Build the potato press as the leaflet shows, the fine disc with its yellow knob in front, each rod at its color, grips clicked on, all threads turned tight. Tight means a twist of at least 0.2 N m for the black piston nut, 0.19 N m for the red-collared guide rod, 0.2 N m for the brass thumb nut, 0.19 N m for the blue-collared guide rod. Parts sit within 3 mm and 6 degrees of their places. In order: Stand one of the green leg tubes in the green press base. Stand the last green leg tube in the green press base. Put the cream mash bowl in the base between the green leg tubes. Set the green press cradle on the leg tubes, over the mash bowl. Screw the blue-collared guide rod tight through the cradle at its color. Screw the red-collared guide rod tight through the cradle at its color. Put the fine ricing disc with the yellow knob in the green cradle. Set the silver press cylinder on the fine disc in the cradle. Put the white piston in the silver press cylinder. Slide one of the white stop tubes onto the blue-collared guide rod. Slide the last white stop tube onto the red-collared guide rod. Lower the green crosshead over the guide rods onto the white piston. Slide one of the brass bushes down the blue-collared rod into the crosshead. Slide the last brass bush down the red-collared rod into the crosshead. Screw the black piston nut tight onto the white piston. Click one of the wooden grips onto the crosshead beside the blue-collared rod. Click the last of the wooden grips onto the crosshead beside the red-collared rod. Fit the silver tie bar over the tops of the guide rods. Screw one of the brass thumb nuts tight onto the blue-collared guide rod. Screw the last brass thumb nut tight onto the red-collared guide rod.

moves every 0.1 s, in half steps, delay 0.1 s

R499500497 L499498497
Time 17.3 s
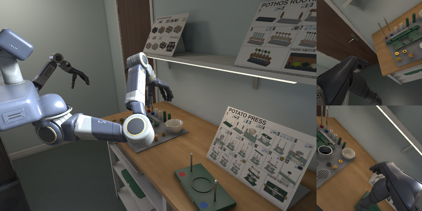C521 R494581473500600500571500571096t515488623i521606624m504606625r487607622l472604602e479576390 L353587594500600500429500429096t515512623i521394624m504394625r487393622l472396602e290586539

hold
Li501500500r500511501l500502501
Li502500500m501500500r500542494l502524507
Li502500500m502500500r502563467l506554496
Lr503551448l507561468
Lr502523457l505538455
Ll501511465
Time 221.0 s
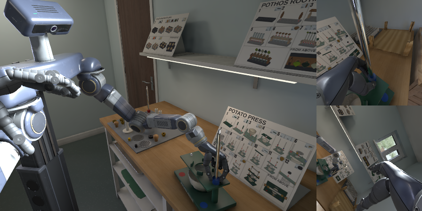C521 R452532327570571511548442566096t515488623i521606624m504606625r487607622l472604602e398585305 L547634400490589455403500523019t519470624i523434625m505438624r490460560l479461554e470609480

L499500496500556500500m500517492
L496498494498538499500t500464482r499499499l500499499
Lt506467484i498522492m500512495r499499499l500499499
L489498490i498521493m500509496
Lr500499499l500499499
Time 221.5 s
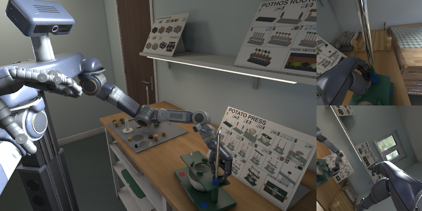C521 R452532327570571511548442566096t515488623i521606624m504606625r487607622l472604602e397585305 L549634401474589461418501557000t509456619i524435625m505448621r490459557l478459552e477602478

Lt509476489i497520493m500511495
Lt508485494i497515495m500506497r500499501l500500501
Lt507504502i499504499m501494501r500501502l500500503
Lt506519505i500495500m502485503r500501506l501503506
Lt506522505i501493500m501484503l501502506
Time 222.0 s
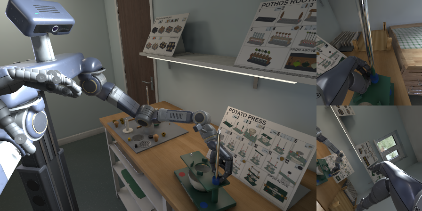C521 R452532327570571511548442566096t515488623i521606624m504606625r487607622l472604602e397585305 L549634401474589461418501557000t509456620i523436625m504446622r490459558l478459553e477602478

Lt508524504i500494500m501489502
Lt508515501i500496500r500500502
Lt502503500i500499500r500500502l500500502
Lt499497500i500501500r500500502
Lr500500502
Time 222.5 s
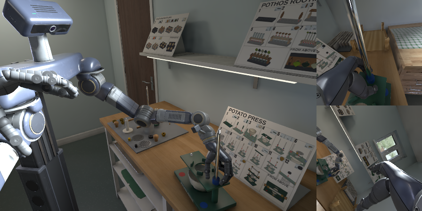C521 R451533326570571511548442566096t515488623i521606624m504606625r487607622l472604602e397585305 L547634398473588462418500557037t517481624i524428625m506430625r490460564l479461559e476602478

hold
Lm500499500
hold
L497500503500498500500
L495500503500476500500t500499500
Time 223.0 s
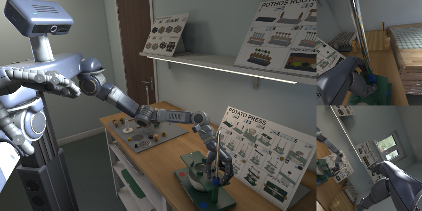C521 R452533326570571511548442566096t515488623i521606624m504606625r487607622l472604602e397585305 L547634399473588462418500557033t515477624i524430625m506430625r490460566l479461560e476602478

L493498502500454500500t500497500i500503500m500503500
L492498504500464500500t500495500i500504500m500504500
L495498503500486500500t500495500i500504500m500504500
Lt500496500i500502500m500504500
Lt500496500i500499500m500499500
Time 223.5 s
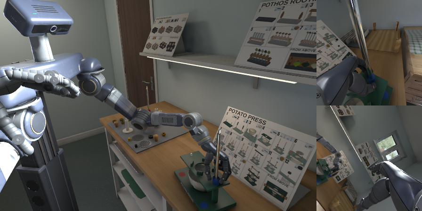C521 R452532326570571511548442566096t515488623i521606624m504606625r487607622l472604602e397585305 L547634399483589457407500536025t516473624i524433625m506433625r490460566l479461560e472607480

Lt499496500i500499500m500499500
Lt500494498i500504499m500503499l500500499
Lt502480493i499512497m500511496r500500498l500500498
Lt504467485i498519494m499518493r500500497l501500497
Lt504464482i497520493m499519491
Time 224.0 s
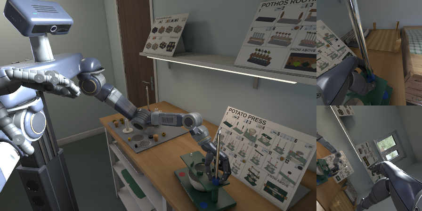C521 R452532326570571511548442566096t515488623i521606624m504606625r487607622l472604602e397585305 L547634399483589457407500536020t515469624i524434625m506434625r490460565l478461559e472607480

Lt504464482m499519492r500500497l501499497
L499498502498508499500t504466484i497518494m500517493r500500497
L501498503498516499500t503474489i497514495m500513495l500500498
L502498501500520500500t503475490i497514496r500500497l500500498
L500498500500522500500l500500498
L499498502500522500500m500512496r500499497l500499498
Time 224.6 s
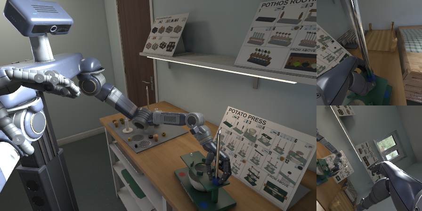C521 R452532326570571511548442566096t515488623i521606624m504606625r487607622l472604602e398585305 L547634399478588459412500547019t517469624i523435625m505436624r490460559l479460554e474604479

L499498502500520500500
L497498501500512500500t499473489m500511496l500499498
Lt499469486i499516494m500512495r500499499
Lt499465484i498517494m500513494l500499499
Lt500462481i498519493m500515493r499499499
